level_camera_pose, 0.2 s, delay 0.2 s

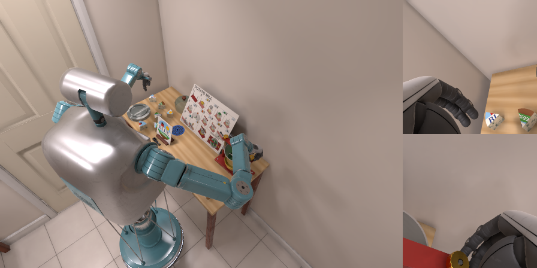R 280 1001 703, 3 100 -1, 95 -2 30, 16, tips 14 30 124, 23 66 125, 5 54 121. L -364 940 1248, -2 100 2, -9 2 -100, 41, tips 15 -19 125, 24 -75 125, 7 -75 126. Base. Camera 1211, 0 75 66, 100 0 0
R570750426503600499595498530016t500500500i500500500m500500500 L409735562498600502491502400041t500500500i500500500m500500500 B500500500

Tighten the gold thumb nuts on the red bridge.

R570750426503600499595498530036t502488500i501511500m500517502 L409735562498600502491501400041
